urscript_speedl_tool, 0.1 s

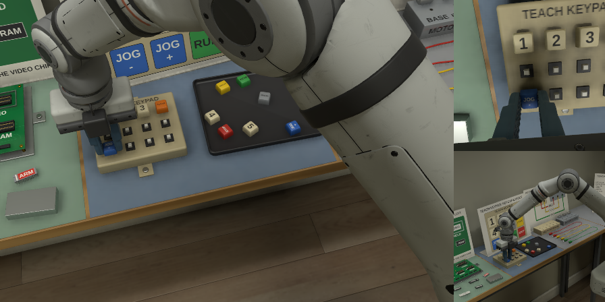R -199 639 464, 0 100 0, 97 0 25, 19. Camera 685, -1 82 57, 100 2 0

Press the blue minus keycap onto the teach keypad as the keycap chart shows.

speedl(in_tool([0.001, -0.002, -0.019, 0.00, 0.00, 0.00]), a=5)
rq_move(255)
